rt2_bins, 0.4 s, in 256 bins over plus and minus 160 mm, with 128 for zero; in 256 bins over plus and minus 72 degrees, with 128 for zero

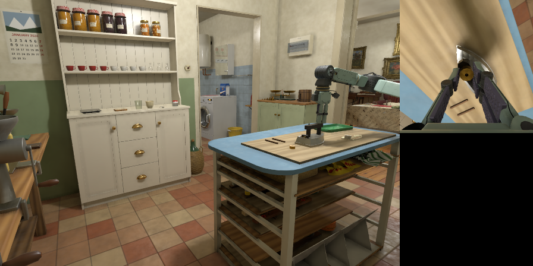R 716 26 917, 0 0 -100, -44 90 0, 25. Base. Camera 698 1400 1129, 47 -86 -22, -88 -48 -3

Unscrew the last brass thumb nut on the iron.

0 128 128 129 128 128 144 226 128 128 128
